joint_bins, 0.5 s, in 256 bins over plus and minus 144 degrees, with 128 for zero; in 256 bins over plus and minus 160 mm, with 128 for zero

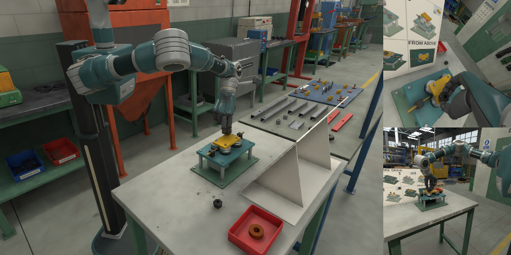R joints 108 11 -120 84 100 -101 159, 540 -57 140, -1 1 -100, -7 -100 -1, 18, tips 14 29 124, 23 64 125, 6 61 125, -10 43 56, -22 42 51. Torso joints 716. Base. Camera 585 -860 566, -20 86 -46, 98 21 -3

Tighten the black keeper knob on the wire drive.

128 128 128 128 128 128 128 56 119 105 137 130 142 133 128 137 132 128 128 128 128 128 128 128 128 128 128
